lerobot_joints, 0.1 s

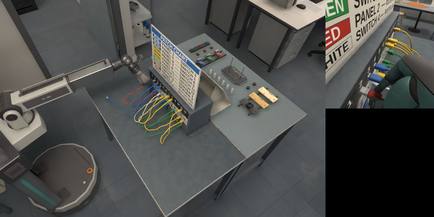R joints 22 95 241 -33 -67 99, 799 -393 211, 49 -6 -87, -24 -97 -7, 0, tips 16 36 121, 16 59 122, 7 32 70, -8 29 64, -17 31 56. Torso joints 704. Base. Camera 29 -1194 1400, 44 40 -80, 67 -74 0
{"j1.pos": 22.0, "j2.pos": 94.9, "j3.pos": 241.3, "j4.pos": -32.7, "j5.pos": -66.5, "j6.pos": 98.6, "grip.pos": 0, "thumb_x.pos": 16.4, "thumb_y.pos": 35.6, "thumb_z.pos": 121.3, "index_x.pos": 16.1, "index_y.pos": 59.3, "index_z.pos": 121.7, "middle_x.pos": 6.7, "middle_y.pos": 32.4, "middle_z.pos": 69.7, "ring_x.pos": -8.2, "ring_y.pos": 29.0, "ring_z.pos": 63.9, "little_x.pos": -17.4, "little_y.pos": 30.8, "little_z.pos": 56.3, "t1.pos": 703.8, "forward.pos": 0.0, "left.pos": 0.0, "turn_left.pos": 0.0}

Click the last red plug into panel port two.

{"j1.pos": 22.2, "j2.pos": 94.8, "j3.pos": 242.7, "j4.pos": -32.6, "j5.pos": -66.2, "j6.pos": 98.5, "grip.pos": 0, "thumb_x.pos": 17.8, "thumb_y.pos": 50.2, "thumb_z.pos": 115.4, "index_x.pos": 17.6, "index_y.pos": 49.0, "index_z.pos": 118.7, "middle_x.pos": 6.6, "middle_y.pos": 32.4, "middle_z.pos": 70.0, "ring_x.pos": -7.8, "ring_y.pos": 28.9, "ring_z.pos": 63.0, "little_x.pos": -16.1, "little_y.pos": 30.7, "little_z.pos": 56.9, "t1.pos": 703.8, "forward.pos": 0.0, "left.pos": 0.1, "turn_left.pos": 0.0}
